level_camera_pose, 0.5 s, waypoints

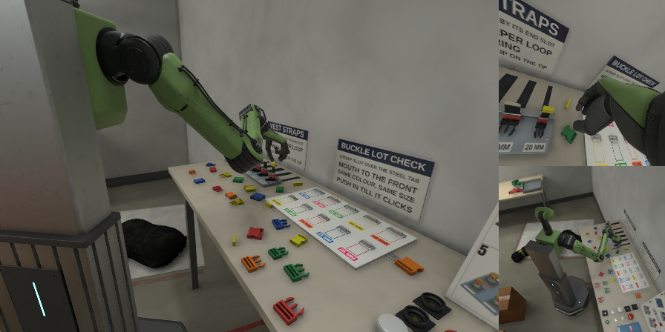R 119 297 996, 7 100 7, 99 -8 12, 20, tips 15 29 125, 24 64 125, 7 64 125, -10 40 64. Base. Camera 439, 0 32 95, 100 -1 0
R530574499507600507599492512020t500500500i500500500m500500500r500500500 B500500500

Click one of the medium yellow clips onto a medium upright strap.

R529574472524595521590487459020r500500501
